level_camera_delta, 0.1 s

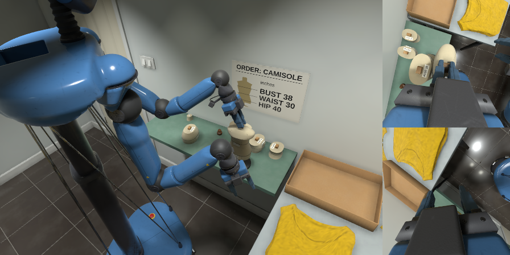R 128 757 562, 37 93 -5, -93 36 -11, 62. L 159 631 812, 38 90 -22, -51 1 -86, 15. Base. Camera 1778, -6 61 79, 99 10 0

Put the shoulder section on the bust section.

R498499501500500500500 L500493511500501500491
